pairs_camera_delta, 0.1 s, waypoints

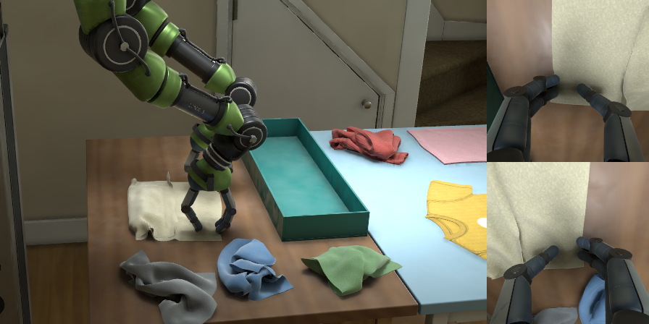R -74 134 1637, -3 92 40, 100 0 8, 26, tips 0 -22 145, 12 21 146, -12 21 146. L -83 50 1831, -4 92 40, -100 0 -9, 25, tips 0 22 146, 12 -21 146, -12 -21 146. Base. Camera 788, 4 -92 -39

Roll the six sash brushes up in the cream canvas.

R: position x=-6 y=+2 z=+0 rotation rx=+0.0 ry=+0.0 rz=+0.0 grip=-11 thumb thumb_x=+0 thumb_y=+6 thumb_z=+0 index index_x=+0 index_y=-5 index_z=+0 middle middle_x=+0 middle_y=-5 middle_z=+0 | L: position x=-5 y=+0 z=+0 rotation rx=-0.3 ry=+0.2 rz=-0.4 grip=-11 thumb thumb_x=+0 thumb_y=-6 thumb_z=+0 index index_x=+0 index_y=+5 index_z=+0 middle middle_x=+0 middle_y=+5 middle_z=+0 | base forward=+0 left=+0 turn_left=+0.0
